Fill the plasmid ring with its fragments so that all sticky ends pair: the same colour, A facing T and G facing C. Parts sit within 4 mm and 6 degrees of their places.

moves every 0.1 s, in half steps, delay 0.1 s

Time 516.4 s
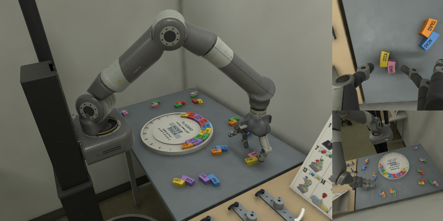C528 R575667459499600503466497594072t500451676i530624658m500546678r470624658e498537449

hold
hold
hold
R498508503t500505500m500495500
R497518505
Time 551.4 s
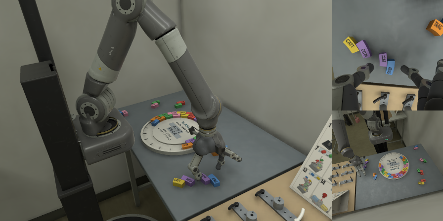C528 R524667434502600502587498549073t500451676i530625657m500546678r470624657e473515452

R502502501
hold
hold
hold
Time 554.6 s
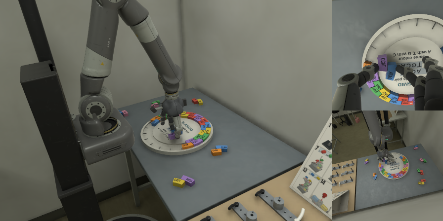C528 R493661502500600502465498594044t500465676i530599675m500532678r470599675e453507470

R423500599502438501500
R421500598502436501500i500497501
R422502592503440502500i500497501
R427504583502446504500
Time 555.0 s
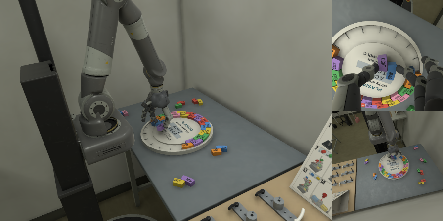C528 R476661524499600501425499566044t500465676i530597675m500532678r470599675e451507477

R442508566501456503500
R458510550502468501500
R473510531502480501500
R486506517502490501500
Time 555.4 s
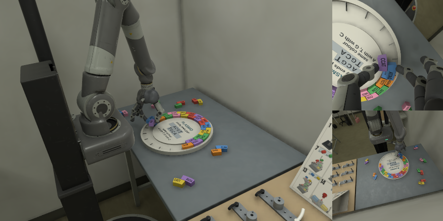C528 R464662537498600501408498540044t500465676i530594676m500532678r470599675e453509485

R494504506502496501500
R499502502
hold
hold
hold
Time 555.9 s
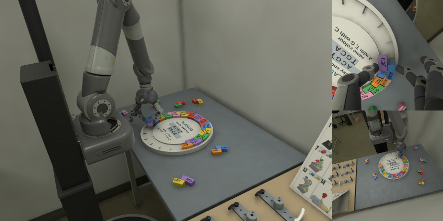C528 R463663539498600501407497537044t500465676i530594676m500532678r470599675e454510487

R498502499
R498508499
R498516499
R498524499
R500524500
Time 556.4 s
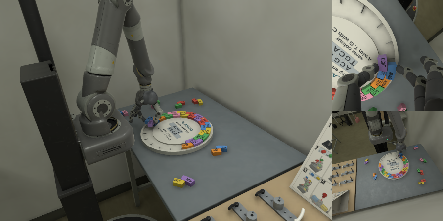C528 R462665539497600501407497537044t500465676i530594676m500532678r470599675e455511488

R500520500
R500512500
hold
R500502500
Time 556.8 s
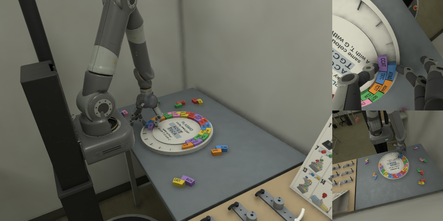C528 R462669538497600501407497537044t500465676i530594676m500532678r470599675e457513492

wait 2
R500504500t500505499m500492498
Rt500501500m500499500
Rt500498500m500501500
Rt500497500m500502500
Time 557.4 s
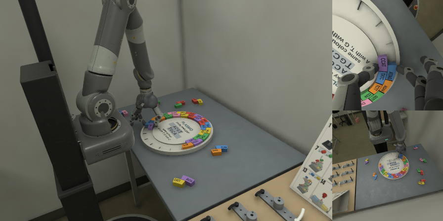C528 R462669538498600501407498538045t500465676i530594676m500533678r470599675e457513492

R500502500t500495500m500503500
R500498500t500490500i500509496m500507499r500507496
R502494501t500484500i500516491m500512499r500514491
R501486498t500488500i500517491m500510500r500515490
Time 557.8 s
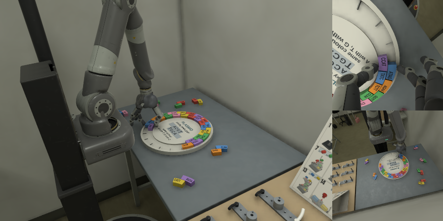C528 R462669539498600501407498537052t500461676i530596676m500537678r470600675e457513492

R503476495500502500500t500493500i500516490r500515490
R509470489500506500500t500499500i500513491r500514490
R526470471499516502500i500512491r500510492
R544472451496528502500i500509493
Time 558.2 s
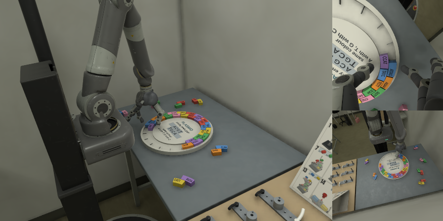C528 R463665537498600501408497539072t500451676i530616664m500546678r470619662e454510487

R561482429496540502500r500504496
R571492412496548502500
R574498402496552502500
R573500397496554502500r500505496
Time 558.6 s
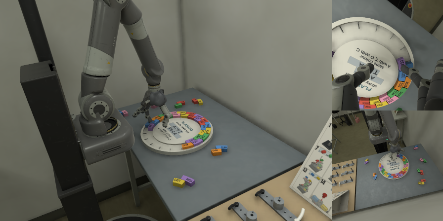C528 R475661523496600500423497564072t500451676i530625657m500546678r470621660e452507478

R566502393496556502500r500503497
R558500390496556502500r500504497
R550500388495554504500r500501499
R543500384495554504500
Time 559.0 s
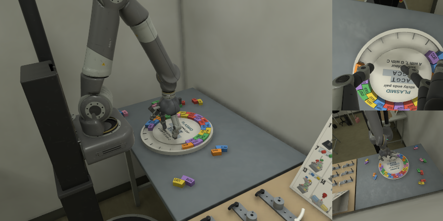C528 R490661500493600501456496590072t500451676i530625657m500546678r470624657e454507469

R536500380496554502500
R528500378498554503500r500501499
R519500375498554503500
R513502372497554505500
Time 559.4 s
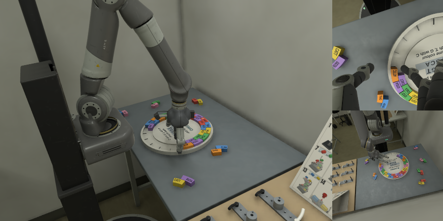C528 R498661474491599504497496600072t500451676i530625657m500546678r470623659e455507461

R507506375497552505500
R503512382498548503500
R500520399499540502500
R499526421499532502500
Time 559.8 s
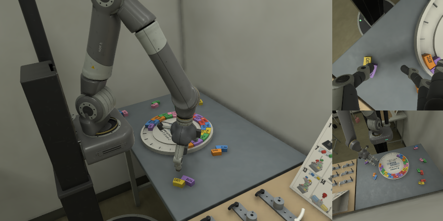C528 R500662446489599508536497593072t500451676i530625657m500546678r470623659e458508452

R500526447499522502500
R501520470499512502500
R500512488
R499504497498502499500
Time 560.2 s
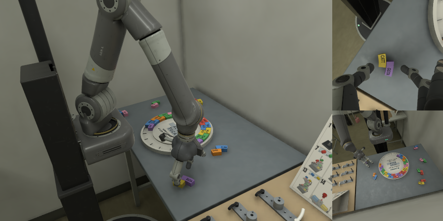C528 R500667434489599510552497585072t500451676i530625657m500546678r470623659e464512445

hold
R500500500
hold
hold
hold
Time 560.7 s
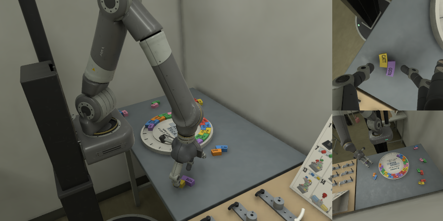C528 R500668433490599510553497585072t500451676i530625657m500546678r470623659e464512445

R499510502t500505500m500495500
R499520502500498500500
R499524502t500505500m500495500
R499524502t500505500m500495500
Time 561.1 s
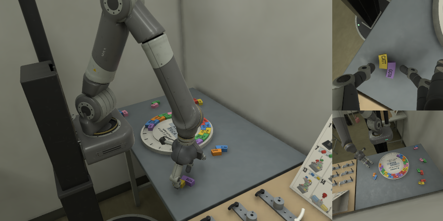C528 R500671433489599510552497585065t500454676i530625657m500543678r470623659e466513444

R499518502t500505500m500495500
R500508500t500505500m500495500
R500502500t500505500m500495500
Rt500505500m500495500
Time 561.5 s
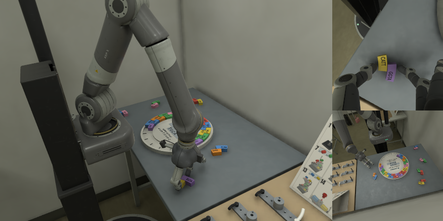C528 R500674433490599510552497585056t500459676i530625657m500538678r470623659e470515443

Rt500505500m500495500
Rt500505500m500495500
R500490500t500505500m500495500
R500480500t500501500m500496499
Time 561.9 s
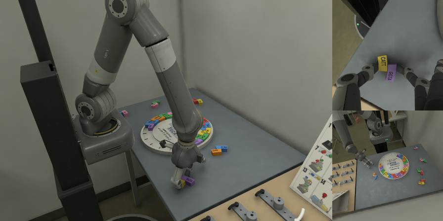C528 R500674434490599510552497585047t500464676i530625657m500533679r470623659e470515443

R500466504500498500500t500505499i500498502m500490497r500499500
R499454513500492500500t500508498i500493506m500485496r500495504
R500454537500480500500t500510498i500491508m500485496r500492507
R499460562500466500500t500511497i500491507m500485496r500493506
